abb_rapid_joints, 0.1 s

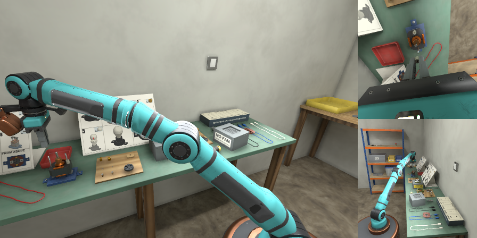R joints -40 44 32 0 101 -30, 815 628 177, 3 2 -100, -94 35 -2, 10. Camera 63 644 521, 66 -65 -39, -69 -72 2
MoveAbsJ [-39.8,44.0,32.5,-0.3,101.1,-30.0], vmax, fine, tool0;
g_MoveTo 10.1;

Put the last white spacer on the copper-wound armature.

MoveAbsJ [-39.9,44.2,35.7,0.0,99.6,-29.4], vmax, fine, tool0;
g_MoveTo 0.0;
